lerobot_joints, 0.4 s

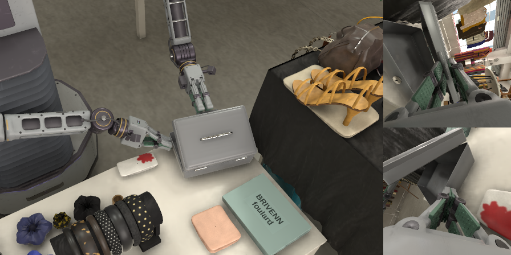R joints 47 -13 -95 60 -7 -23 135, 483 399 46, 47 76 -45, 7 -54 -84, 0. L joints 44 98 -97 105 -103 -42 92, 488 538 152, 95 -24 -18, 17 -4 98, 16. Torso joints 21. Camera 1185 -17 1096, -52 38 -76, 54 84 6
{"right_j1.pos": 46.8, "right_j2.pos": -12.6, "right_j3.pos": -94.9, "right_j4.pos": 59.8, "right_j5.pos": -6.9, "right_j6.pos": -22.9, "right_j7.pos": 134.8, "right_grip.pos": 0, "left_j1.pos": 43.5, "left_j2.pos": 97.7, "left_j3.pos": -96.9, "left_j4.pos": 104.9, "left_j5.pos": -103.4, "left_j6.pos": -42.5, "left_j7.pos": 92.0, "left_grip.pos": 15, "t1.pos": 20.8}

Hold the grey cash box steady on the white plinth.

{"right_j1.pos": 46.6, "right_j2.pos": -13.0, "right_j3.pos": -94.7, "right_j4.pos": 59.2, "right_j5.pos": -7.1, "right_j6.pos": -22.9, "right_j7.pos": 134.8, "right_grip.pos": 0, "left_j1.pos": 46.8, "left_j2.pos": 99.3, "left_j3.pos": -90.0, "left_j4.pos": 107.8, "left_j5.pos": -102.4, "left_j6.pos": -32.1, "left_j7.pos": 93.1, "left_grip.pos": 15, "t1.pos": 20.9}
